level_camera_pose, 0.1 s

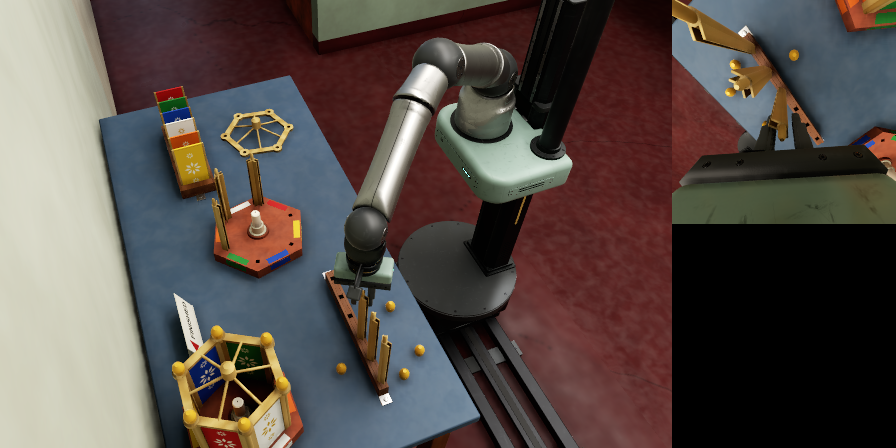R 52 1045 681, 0 100 -1, -99 0 15, 22. Camera 1202, 0 76 64, 100 0 0
R513761420500600499401500515022

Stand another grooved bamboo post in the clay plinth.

R513762420500600499401500515022
